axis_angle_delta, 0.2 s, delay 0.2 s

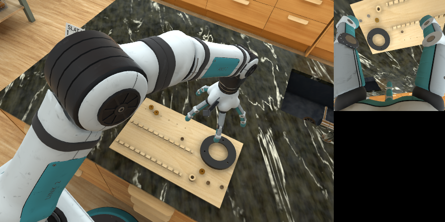R 661 -95 312, 0 1 -100, 80 60 1, 158, tips 0 -100 141, 95 -31 141, 58 81 140, -58 80 141, -95 -31 141. Base. Camera 205 -214 954, 45 32 -83, 66 -75 7

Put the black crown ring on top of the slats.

position: 4.7 -7.3 -5.3; rotation: -0.01 -0.03 -1.00 4.1; thumb: 0.0 0.0 0.0; index: 0.0 0.0 0.0; middle: 0.0 0.0 0.0; ring: 0.0 0.0 0.1; little: 0.0 0.0 0.0
base: 0.0 0.0 0.0
